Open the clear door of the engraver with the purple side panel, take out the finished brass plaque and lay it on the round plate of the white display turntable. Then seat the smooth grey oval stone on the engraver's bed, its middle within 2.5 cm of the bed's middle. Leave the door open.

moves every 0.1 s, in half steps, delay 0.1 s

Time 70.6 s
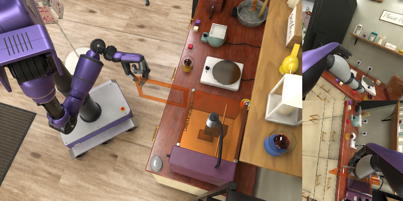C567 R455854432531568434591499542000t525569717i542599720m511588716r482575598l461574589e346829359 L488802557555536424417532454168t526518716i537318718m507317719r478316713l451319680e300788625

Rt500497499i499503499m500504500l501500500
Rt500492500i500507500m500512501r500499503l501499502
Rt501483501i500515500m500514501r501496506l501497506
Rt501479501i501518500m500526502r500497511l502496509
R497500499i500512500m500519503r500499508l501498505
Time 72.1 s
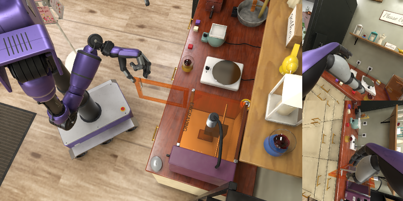C567 R451849439532569435590500544050t526544717i541620720m511620719r483571615l463569604e346829365 L488802557555536424417532454168t526518716i537318718m507317719r478316713l451319680e300788625

R461516517500476506500
R451532505503470510500e506494441
R443540493505466509500
R436544479507466508500
R429544462506470506500
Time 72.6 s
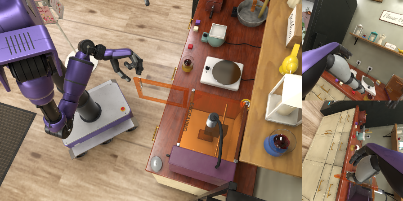C567 R440855442542572446575505566050t526544717i541620720m511620719r483571616l463568604e343827352 L488802557555536424417532455168t526518716i537318718m507317719r478316713l451319680e300788626

R428540446505474503500
R433536429504478499500e503446368
R447530414503484495500e513438372
R466524402499490492500e517434385
R489520396497496490500e523436402
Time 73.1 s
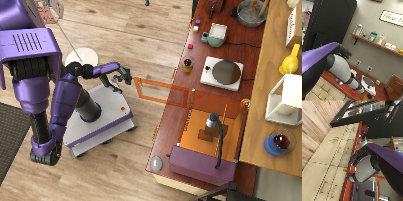C567 R424864427554573459560501580050t526544717i541620720m511620719r483571616l463568604e338811313 L488802557555535424417532455168t526518716i537318718m507317719r478316713l451319680e300788626

R511518393494498489500e534440417
R534514396492500490500e547450432
R553512405492500490500e557458448
R569508414492500488500e561466461
R578508424490500489500e567474472
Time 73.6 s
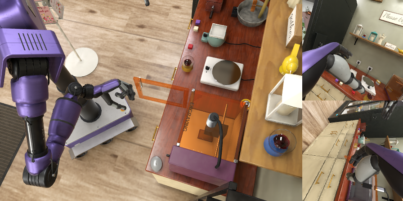C567 R433867400563566459556497582050t526544717i541620720m511620719r483571616l463568604e346790285 L488802557555536424417532454168t526518716i537318718m507317719r478316713l451319680e300788626

R585506432491500490500
R590506439493498492500
R591508445493496492500
R595508450493494492500e577482490
R596506454496494493500e577480492
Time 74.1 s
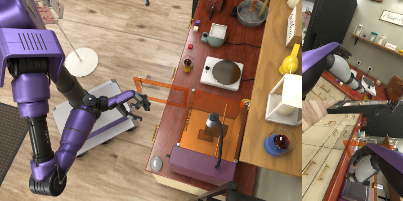C567 R458869383569558457554498584050t526544717i541620720m511620719r483571616l463568604e361778275 L488802557555536425417532454168t526518716i537318718m507317719r478316713l451319680e300788625

R598506458496494493500e572482495
R599508461496492495500e570484500
R600508463496492495500e566486502
R598506466498492494500e563488505
R589506471499492496500
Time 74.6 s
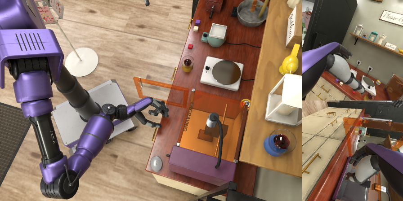C567 R486871373575552459548500588050t526544717i541620720m511620719r483571616l463568604e378770271 L488802557555536425417532454168t526518716i537318718m507317719r478316713l451319680e300788625

R572506476499492498500
R548502484500494500500
R525500492500496500500
hold
R496500499502498499500
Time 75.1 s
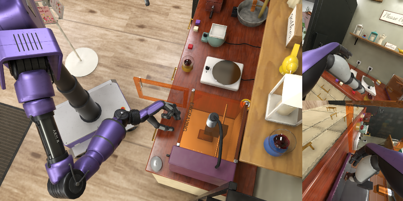C567 R502872369577550461544501590050t526544717i541620720m511620719r483571616l463568604e387767271 L488802557555536425417532454168t526518716i537318718m507317719r478316713l451319680e300788625

hold
R497500497
Rt500499501i500502501
Rt500487503i498516503m499486491
Rt501468504i495535504m498467465
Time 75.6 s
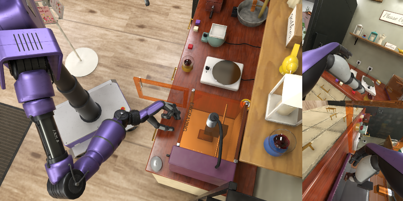C567 R502872369578550462544500590052t525543718i541622720m511620719r483571616l463568604e386766271 L488802557555536424417532454168t526518716i537318718m507317719r478316713l451319680e300788625

Rt501449500i493550499m499457431
Rt501458498i491543495m500472432
Rt500472496i490525494m501495455
Rt500487497m501501480
Rm501501491
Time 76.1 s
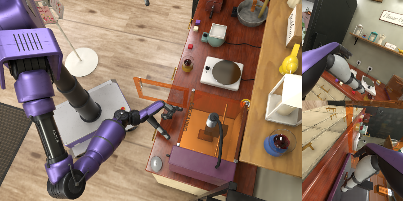C567 R502872369578550462544500590117t526486718i528681718m510577636r483571616l463568604e386766271 L488802557555536424417532454168t526518716i537318718m507317719r478316713l451319680e300788625

hold
hold
R508500493t500507501i500492501
R522502489t500516501i500488501
R544506481t500516501i500487501
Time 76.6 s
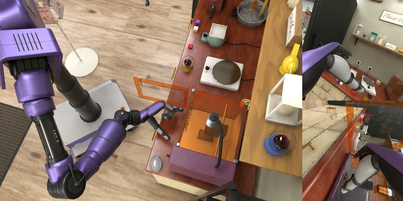C567 R503872368578550462544500590113t526486717i527673720m511577630r483571616l463568604e387766271 L488802557555536424417532454168t526518716i537318718m507317719r478316713l451319680e300788625

R563508475t500512500
R579508470t500513500i500492499
R585508470t500513500i500490499e545512523
R585508470t500513500i500490500e546514525
R581508469t500511500i500488500e542518526
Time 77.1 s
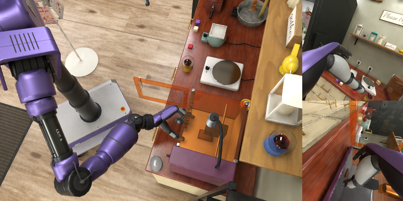C567 R523875362578549461544501590081t527510718i527657719m511577630r483571616l463568604e392768274 L488802557555536425417532454168t526518716i537318718m507317719r478316713l451319680e300788625

R568508471t500511500i500487500
R560506472t500510500i500489500
R546508474t500509500i500489500
R535510478t500504500i500494500m500500499r500500498l500500499
R522512484t500499500i500498500m500499500r500499500l501500500
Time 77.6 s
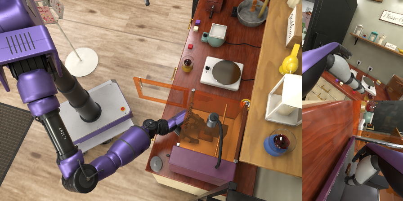C567 R541879355577550461544501590056t527526718i527639720m511577630r483571616l463568604e398770277 L488802557555536425417532454168t526518716i537318718m507317719r478316713l451319680e300789625

R513512489t500501500i500497500r500499500l501500500
R506508494t500511499i500488499m500500496r500501497l500501497
R501504496t500502500i500498500m500501500r500501500l500500501
Rt501508499i500494499m500500497r500501497l500500498
Rt502508499i501495499m500500494r500500495l501501496
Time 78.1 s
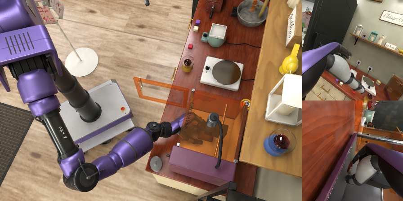C567 R545881353578550462544500590047t525531717i526631719m511576628r483571614l463569603e398773279 L488802557555536425417532454168t526518716i537318718m507317719r478316713l451319680e300788625

Rt502505500i501496500m500500494
Rt501500500i500501500m500500494r500500495l501501496
Rt501504500i500495500m500500495r500501495l500501496
Rt502512499i501486499m500500495l500501496
Rt503522496i503476496m500501495r499501496l500501496
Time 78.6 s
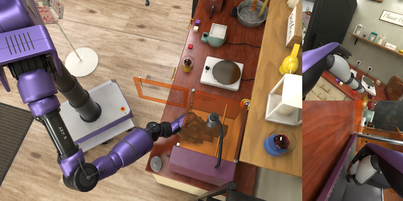C567 R545881353578550462544500590039t525537717i526627719m511576619r483571606l463571596e398773279 L488802557555536424417532454168t526518716i537318718m507317719r478316713l451319680e300788625

Rt503525495i503475495m500501495r499501496l500501496
Rt503526495i503475494m500501496r499501496l500501496
Rm500501496r500502496l500501497
Rl500501498
Rm500501498r500502498
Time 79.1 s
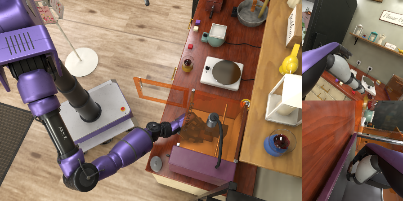C567 R545881353578550462544500590032t525542717i526622719m511578611r483573600l462572590e398773279 L488802557555536424417532454168t526518716i537318718m507317719r478316713l451319680e300788625

Rr499502498
hold
R495498497
R492492501
R479484507
R463480514
R442482521e507496502
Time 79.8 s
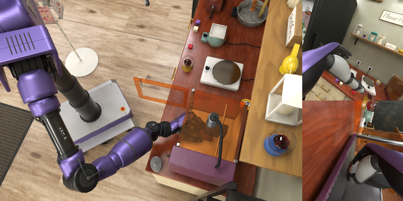C567 R543879354578551463544500590033t526541717i526622719m511579610r482575598l461573589e398771278 L488802557555536424417532454168t526518716i537318718m507317719r478316713l451319680e300788625

R427484528e501502502
R417486529e492510502
R407492530e486514502
R401490530e482516504
R398486529e478516503
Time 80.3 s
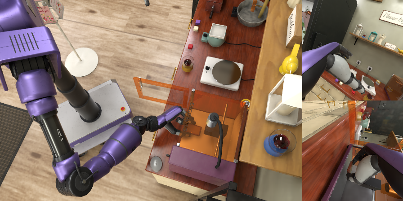C567 R524875362578551463543499590033t526542717i526622719m511579610r482575598l461573589e394766273 L488802557555535424417532455168t526518716i537318718m507317719r478316713l451319680e300788626

R405474525500504494500e473518502
R419458522503506491500e470520504
R437438520510508486500e468522504
R456418519515512482500
R468406519517514480500t501524495m500500499r500501499l501500499
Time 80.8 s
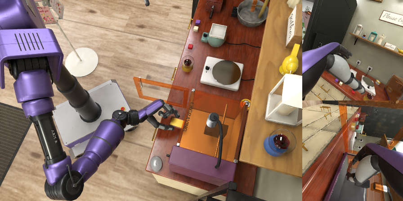C567 R501865370580549465545491589033t526542717i526622719m511579610r482575598l461573589e384764269 L488802557555535424417532455168t526518716i537318718m507317719r478316713l451319680e301787626

R477398520518514477500
R482396523520514477500e470542518
R485396526522514478500e476548523
R491396530523512480500
R495400535522510482500
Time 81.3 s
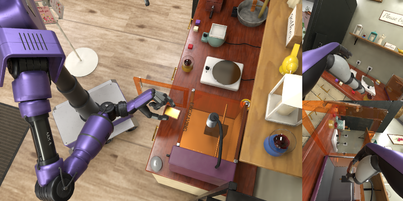C567 R495837377584543467549465579033t526541717i526622719m511579609r482575598l461573589e375765268 L488802557555535424417532455168t526518716i537318718m507317719r478316713l451319680e300787626

R504400543523508486500e496564539
R514404548525506488500e512564542
R526410555525502492500e528564548
R534420558524500496500e542562551
R543434562521496501500t500525494i504475494
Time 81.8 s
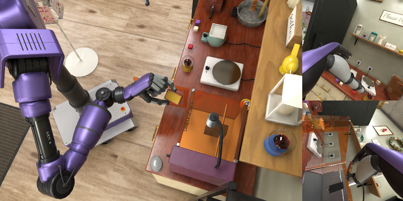C567 R497814389585543470551445567033t526541717i526622719m511579609r482575598l461573589e372776274 L488802557555536424417532454168t526518716i537318718m507317719r478316713l451319680e300788625

R550448564519492506500
R556464562516490510500e584532546
R557476559514488510500e590520542
R560486554512486511500e590508538
R559494552510486511500e588502537
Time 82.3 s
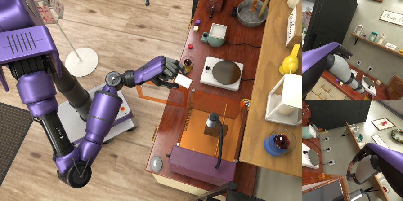C567 R513801408581554479555440558033t524542717i527622719m511579609r482575598l461573589e388786286 L488802557555536425417532454168t526518716i537318718m507317719r478316713l451319680e300789625

R560502550506486513500
R560508548507484515500
R562514547505484515500
R560518543503486516500
R560520543502488514500e579490543
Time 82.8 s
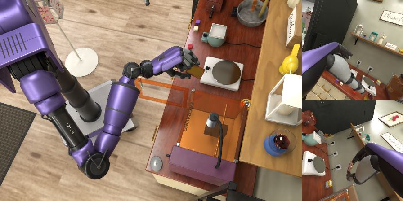C567 R530804423574567487558447561033t524542717i527622719m511579609r482575598l461573589e409786295 L488802557555536425417532454168t526518716i537318718m507317719r478316713l451319680e300789625

R560524543502486514500t503525495
R560528541501486515500
R562532541499488515500
R564536542499490515500
R565540544497490516500
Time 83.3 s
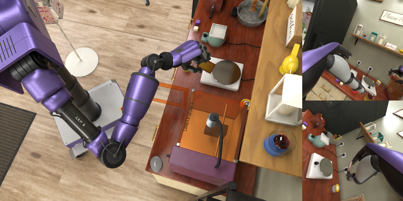C567 R547813435563577489561460568033t525542717i527622719m511579609r482575598l461573589e427783307 L488802557555536425417532454168t526518716i537318718m507317719r478316713l451319680e300789625

R565544544496490514500
R567548545494492513500
R565554544491494511500
R565556544490494509500
R560558543490496508500e552498607
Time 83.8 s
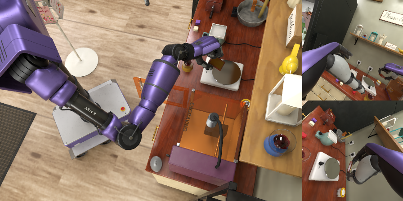C567 R565828447550585482563478574033t525542717i527622719m511579609r482575598l461573589e444782328 L488802557555536425417532454168t526518716i537318718m507317719r478316713l451319680e300789624

R556558543487500504500
R551558540485502501500
R544560538484504497500
R538560534481506494500
R533560529479510488500
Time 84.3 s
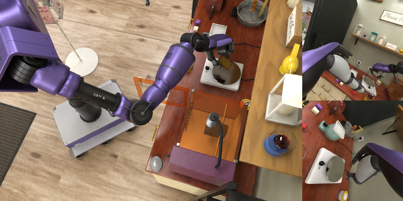C567 R581845458542584466566497575033t525542717i527622719m511579609r482575598l461573589e456781356 L488803558555536425417532454168t526518716i537318718m507317719r478316713l451319680e300789624

R523556524478512484500
R514554523477514480500
R506546517477514476500
R498540513479514473500
R494532506481514473500
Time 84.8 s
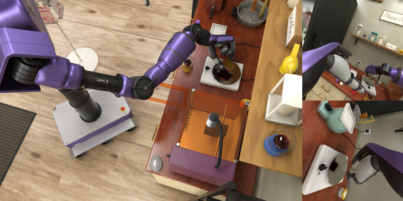C567 R588860463541570442577508563033t525542717i527622719m511579609r482575598l461573589e456783388 L488802557555536425417532454168t526518716i537318718m507317719r478316713l451319680e300789625

R490528501481512475500
R488526496484510478500t503525494i502475494
R489530493490506482500
R494536487494502489500
R495536491
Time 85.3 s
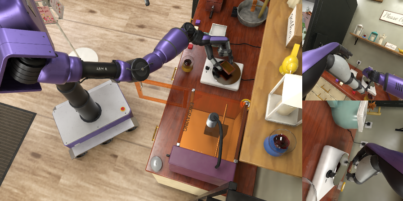C567 R588868463543552426586501551033t526542717i526622719m511579609r482575598l461573589e450783411 L488802557555536425417532454168t526518716i537318718m507317719r478316713l451319680e300789625

R492526496501496497500
R489516499
R489508493
R490500489
R490496489
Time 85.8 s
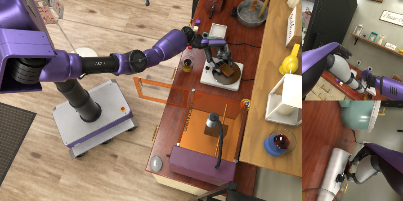C567 R588876463544550425586500551033t526542717i526622719m511579609r482575598l461573589e448781420 L488802557555536425417532454168t526518716i537318718m507317719r478316713l451319680e300788625

hold
R490492489
hold
R489490504502498499500
hold
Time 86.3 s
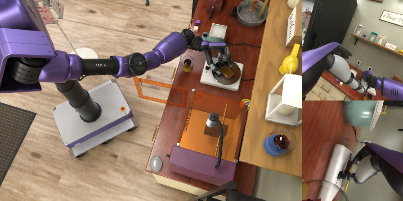C567 R588877459544550425586500550032t525542717i526622719m511579609r482575598l461573589e448783416 L488802557555536424417532454168t526518716i537318718m507317719r478316713l451319680e300788625

hold
R490490501
hold
R491490505502498499500
hold
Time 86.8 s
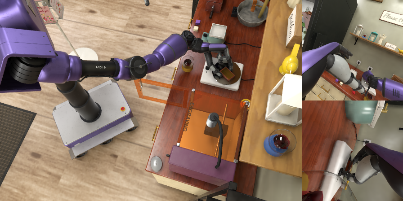C567 R588877455543549424587501550032t524542717i525622719m511579609r482575598l461573589e448785412 L488802557555535424417532454168t526518716i537318718m507317719r478316713l451319680e300788626

R488488535
hold
hold
hold
Rt502516497i503483497l500500501
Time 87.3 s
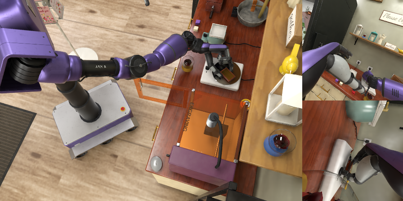C567 R589877455543548424587500549033t524542717i525622719m511579609r482575598l461573589e448784414 L488802557555535424417532454168t526518716i537318718m507317719r478316713l451319680e300788625

R488486527504496501500t500504499i500496499r501500500l499500500
Rt500499500i500501500
Rt500498500i500502500
Rt500497500i500503500
Rt500494500i500505500m500499502r500499502l500499502
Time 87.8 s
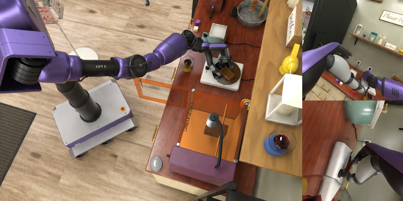C567 R589877458543549425586500550036t524540717i525624719m511579609r483575598l460573589e448784415 L488802557555536424417532454168t526518716i537318718m507317719r478316713l451319680e300788625

Rt502485500i501515500m500499509r500500506
Rt502483500i502522500m500496513r500498506l502497509
Ri502521500m500497513r500496511l503495508
Rt501492501i502515500m500500510r499498507l502498509
Rm500501507r499501506l501499507
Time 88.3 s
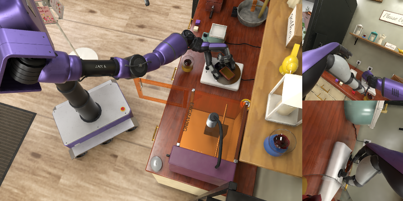C567 R589877457543549425587500550062t525522717i526646719m511575622r484572606l462569597e448784415 L488802557555536424417532454168t526518716i537318718m507317719r478316713l451319680e300788625

Ri502503500r499500504l501501505
R490486522t502499500i502504500m500500502r500498505l501500503
R492476534t502502500i501495501
R494464540t501502500i500493501
R499444528i499494501
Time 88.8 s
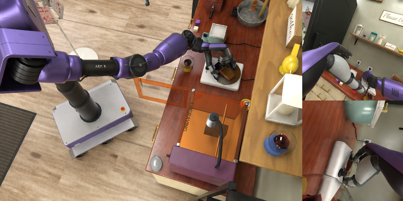C567 R589877457543549424587500550069t526518718i527652719m511576629r483570615l463568604e448783416 L488802557555536425417532454168t526518716i537318718m507317719r478316713l451319680e300788625

R504424505i499495500
R508412498t500504500i500496500m500500499r500500499l500500499
R506406511t500499500i500500499m500500501r500500501l501500500
R499408521506498500500t500500499i500500499
R488418521506500500500t500499500l500500501
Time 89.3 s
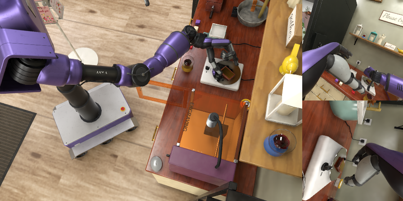C567 R591861455544550425586501551061t526522718i526643720m511576629r483570615l463568604e452784402 L488802556555536424417532455168t526518716i537318718m507317719r478316713l451319680e300788626

R475434502507502502500i500499500
R468452481508504504500e510490492
R465464463508506504500
R462464460508508506500l501500500
R456460462509508508500
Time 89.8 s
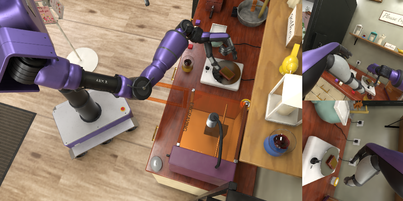C567 R584846454545557432585497553063t526521718i526643719m511576630r483570616l462568605e454786383 L488802557555535424417532455168t526518716i537318718m507317719r478316713l451319680e300787626

R453456459509508508500
R449454454509508508500
R446454450509508510500e503494472
R441450450510508511500
R438446446510508511500 L496496493
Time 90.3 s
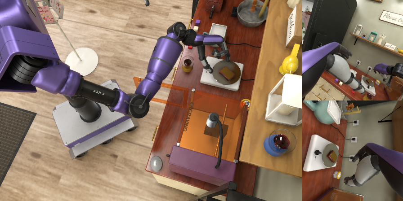C567 R570834444542568440585494552063t526521718i526643719m511576630r483570616l463568605e450789362 L488802557555535424417532455168t526518716i537318718m507317719r478316713l451319680e300787626

R433444442511508513500
R431442438511508515500
R431442436511508515500e498488463
R428446435511508515500e498486463
R428446433509508516500e496486463
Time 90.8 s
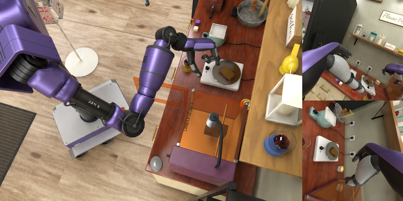C567 R551819430536579451585493552062t526521718i526643719m511576630r483570616l463568605e445788339 L488802556555535424417532455168t526518716i537318718m507317719r478316713l451319680e300787626

R426448434507506516500e495486466
R425450432507506516500e495484466
R424456428506506517500
R425462426504504518500
R425470424502504518500
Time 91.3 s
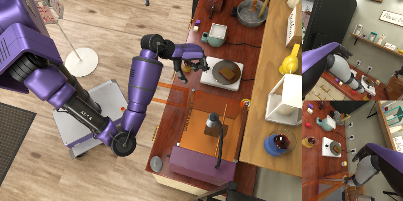C567 R530806414528588462586495551062t526521718i526643719m511576630r483570616l463568605e437782317 L488802557555535424417532455168t526518716i537318718m507317719r478316713l451319680e301787626

R426482421499504517500
R428494421494504515500
R434508421490504514500
R439522423487504511500
R446538425484506507500
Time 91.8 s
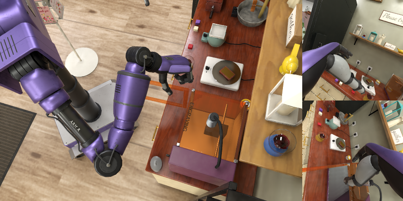C567 R510802395520591464585502553062t526521718i526643719m511576630r483570616l463568605e424773294 L488802556555535424417532455168t526518716i537318718m507317719r478316713l451319680e301787626

R451550428481506506500
R457560428480506504500
R459566427479506501500
R461574426477508499500
R461578426476510497500
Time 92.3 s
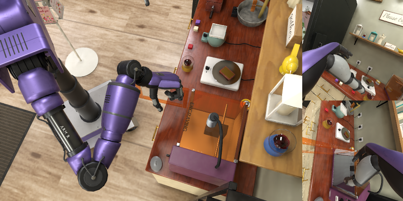C567 R497815376518586452586510550062t526521718i526643719m511576630r483570616l463568605e411764279 L488802557555535424417532455168t526518716i537318718m507317719r478316713l451319680e300787626

R464582428477510495500e486518502
R466584427479508492500
R466586427479508492500
R466586427480510492500
R466586427480512492500
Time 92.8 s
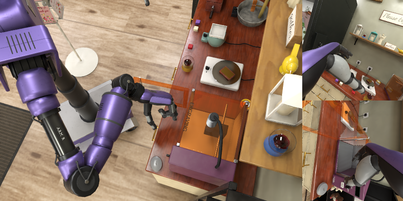C567 R489836357519574436590512541062t526521718i526643719m511576630r483570616l463568605e402761274 L488802557555536424417532455168t526518716i537318718m507317719r478316713l451319680e300787626

R466584427482510491500
R466584429482510489500
R466582427484512489500e471552522
R464582428484512489500e472552524
R466580429486510488500e470552524
